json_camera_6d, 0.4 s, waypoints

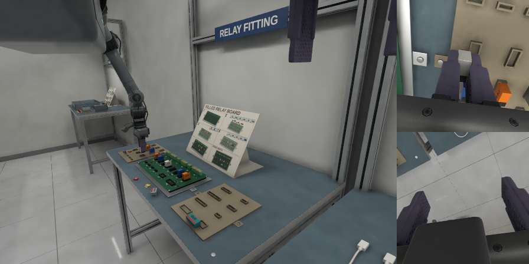R 145 -86 212, 4 96 28, 34 25 -91, 94. L -309 93 1155, 4 96 28, -58 -20 79, 14. Base. Camera 443, -4 -96 -28
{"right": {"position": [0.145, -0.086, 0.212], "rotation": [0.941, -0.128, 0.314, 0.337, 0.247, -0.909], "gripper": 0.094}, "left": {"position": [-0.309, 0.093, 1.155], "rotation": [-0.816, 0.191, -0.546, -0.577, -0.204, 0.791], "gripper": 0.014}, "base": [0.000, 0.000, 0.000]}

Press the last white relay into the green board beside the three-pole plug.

{"right": {"position": [0.145, -0.087, 0.212], "rotation": [0.941, -0.128, 0.314, 0.337, 0.247, -0.909], "gripper": 0.094}, "left": {"position": [-0.206, 0.080, 1.028], "rotation": [-0.817, 0.190, -0.545, -0.576, -0.202, 0.792], "gripper": 0.000}, "base": [0.000, 0.000, 0.000]}
